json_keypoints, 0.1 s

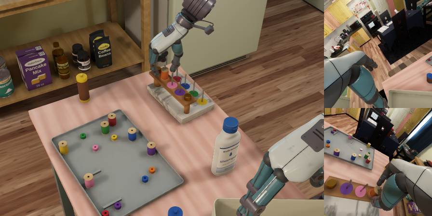R 496 -585 1008, 0 -1 -100, 98 -18 0, 22, tips 22 29 154, 23 88 155, 9 55 90. L 687 158 1330, 0 0 -100, -100 0 0, 119, tips 22 14 152, 30 -130 154, 6 -130 154. Base. Camera 1052 411 1886, -35 -64 -68, -88 47 2
{"right": {"points": [496.2, -583.7, 1127.9, 475.1, -581.3, 1008.0, 516.7, -588.8, 1007.9], "thumb": [21.6, 28.6, 153.5], "index": [22.6, 87.7, 155.4], "middle": [8.6, 54.8, 90.1]}, "left": {"points": [686.9, 157.5, 1450.2, 617.2, 157.6, 1330.3, 756.2, 157.6, 1330.1], "thumb": [21.5, 13.5, 151.9], "index": [29.9, -129.7, 153.6], "middle": [5.8, -130.2, 154.5]}, "base": [0.0, 0.0, 0.000]}

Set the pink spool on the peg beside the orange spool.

{"right": {"points": [496.2, -583.7, 1131.9, 475.2, -581.3, 1012.0, 516.6, -588.8, 1011.9], "thumb": [21.8, 28.7, 153.5], "index": [22.5, 87.0, 155.4], "middle": [8.3, 54.9, 92.1]}, "left": {"points": [686.9, 157.5, 1450.4, 617.2, 157.6, 1330.5, 756.2, 157.6, 1330.3]}, "base": [-0.1, 0.1, 0.000]}
